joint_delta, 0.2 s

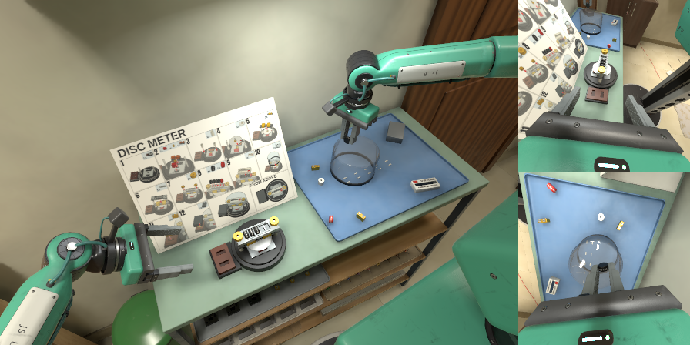R joints 108 49 -108 106 -80 83 -49, 568 -249 140, 0 0 -100, 97 24 0, 19. L joints 94 79 -101 112 -38 63 -78, 476 280 158, -6 -82 -57, -100 8 0, 88. Torso joints 595. Base. Camera 109 242 763, 59 -26 -76, -48 -87 -7

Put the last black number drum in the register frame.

R502450509523509493596495 L501500500500500500501500 T499 B500500500
